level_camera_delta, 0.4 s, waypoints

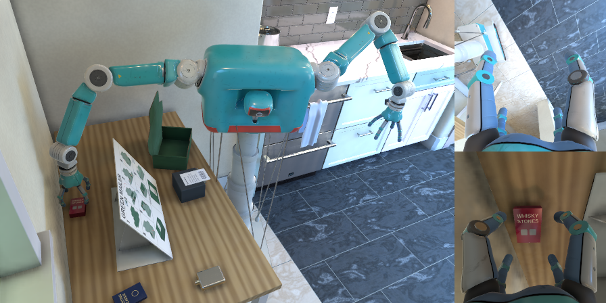R -522 994 934, 1 100 -1, 85 -1 -52, 98, tips 0 -56 123, 56 0 123, 0 56 123, -55 0 123. L 774 823 1260, -1 100 1, 75 0 66, 126, tips 0 73 123, 73 0 123, 0 -73 123, -73 0 123. Base. Camera 1870, 4 62 79, 100 -7 0

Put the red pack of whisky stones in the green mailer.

R498519498501498500499t500500500i500500500m500500500r500500500 L500500500t500500500i499500500m500500500r500500500
